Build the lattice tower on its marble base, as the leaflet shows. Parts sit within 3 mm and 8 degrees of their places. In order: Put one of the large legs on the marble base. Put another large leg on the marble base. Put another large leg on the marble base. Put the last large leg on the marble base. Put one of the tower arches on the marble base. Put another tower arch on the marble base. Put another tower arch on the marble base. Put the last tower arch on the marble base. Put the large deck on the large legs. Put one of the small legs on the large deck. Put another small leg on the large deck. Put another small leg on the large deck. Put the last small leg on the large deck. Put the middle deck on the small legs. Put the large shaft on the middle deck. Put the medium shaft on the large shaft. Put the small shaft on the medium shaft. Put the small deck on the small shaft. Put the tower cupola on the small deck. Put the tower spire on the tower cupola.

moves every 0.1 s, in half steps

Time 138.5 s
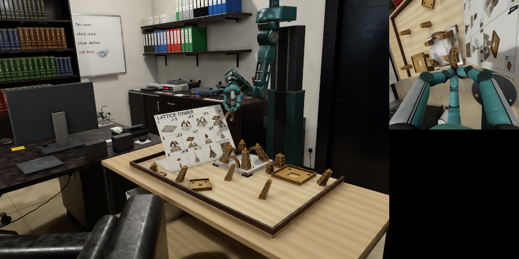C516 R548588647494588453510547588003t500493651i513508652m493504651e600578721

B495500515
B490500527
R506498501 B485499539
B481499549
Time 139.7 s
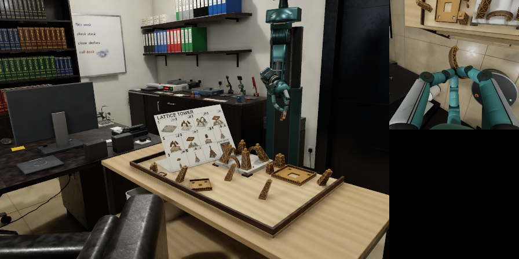C516 R622589639518588457467547582003t500493651i513508652m493504651e632578729

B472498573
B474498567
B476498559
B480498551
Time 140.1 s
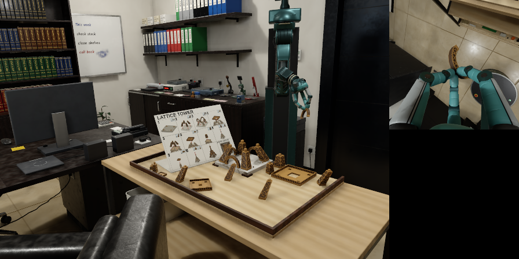C516 R651589646526588461450547573003t500493651i513508652m493504651e643578737

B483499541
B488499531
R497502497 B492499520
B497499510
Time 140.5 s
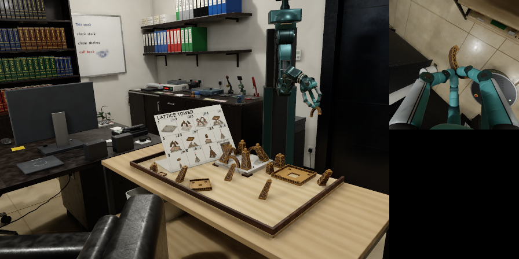C516 R665589652530588464443547567003t500493651i513508652m493504651e648578742

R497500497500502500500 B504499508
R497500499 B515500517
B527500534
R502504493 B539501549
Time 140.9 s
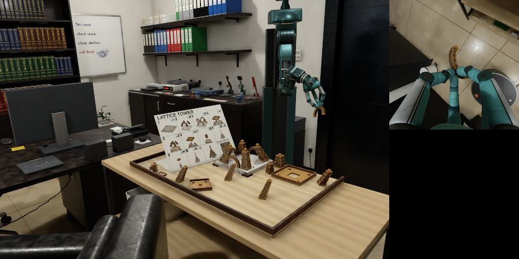C516 R670588648532588465441547565003t500493651i513508652m493504651e649578736

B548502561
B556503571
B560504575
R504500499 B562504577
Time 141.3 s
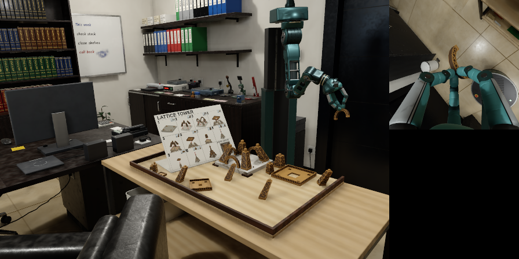C516 R693589630538588472429547553003t500493651i513508652m493504651e656578713

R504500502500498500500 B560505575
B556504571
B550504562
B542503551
